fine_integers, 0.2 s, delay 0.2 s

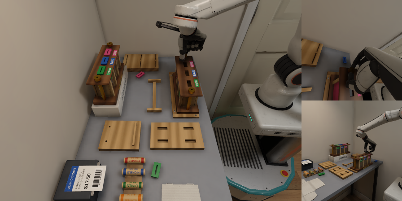R 520 -115 134, 0 -4 -100, -38 -92 3, 9, tips 24 45 154, 25 87 156, 9 64 89, -14 60 80, -31 59 72. Base. Camera 609 644 620, 9 -67 -73, -99 -10 -3
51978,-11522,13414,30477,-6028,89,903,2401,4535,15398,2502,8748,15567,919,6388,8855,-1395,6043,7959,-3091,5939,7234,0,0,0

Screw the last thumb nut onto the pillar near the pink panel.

52203,-11260,13320,25499,-17831,-300,0,2510,5514,14986,2618,7959,15241,921,6394,8852,-1413,6076,7908,-3036,5936,7243,-3,-4,-1
